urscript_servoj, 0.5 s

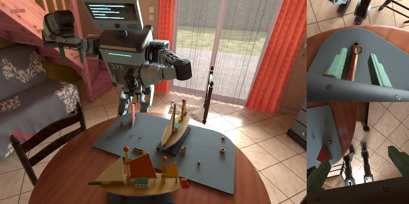R joints 134 24 -73 86 -72 115 -111, 476 -114 462, 0 0 -100, 0 -100 0, 110. L joints 118 45 -107 134 98 -75 -80, 289 152 155, -26 -6 -96, -24 97 0, 41. Torso joints 430. Base. Camera 1269 603 779, -82 -26 -51, -31 95 1
servoj([2.3357, 0.4126, -1.2697, 1.4973, -1.2581, 2.0144, -1.9395]) # right
rq_move(0) # right
servoj([2.0592, 0.7773, -1.8650, 2.3438, 1.7052, -1.3039, -1.3930]) # left
rq_move(160) # left
set_torso([0.430])
set_base([0.000, 0.000, 0.0000])

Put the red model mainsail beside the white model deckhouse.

servoj([1.9903, 0.7594, -1.9080, 2.3433, 1.5938, -1.2656, -1.3533]) # left
rq_move(252) # left
